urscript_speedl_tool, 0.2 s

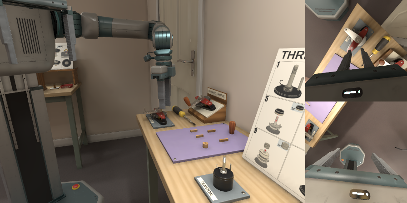R -272 3 477, 0 100 0, -65 0 -76, 128. L 45 216 744, 2 100 0, 52 -1 86, 38. Base. Camera 289, -1 26 97, 100 4 0

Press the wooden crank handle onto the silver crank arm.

speedl(in_tool([0.000, 0.000, 0.000, 0.00, 0.00, 0.00]), a=5) # right
rq_move(0) # right
speedl(in_tool([-0.078, -0.046, -0.002, 0.01, 0.01, -1.60]), a=5) # left
rq_move(180) # left
set_base([0.000, 0.000, 0.00])
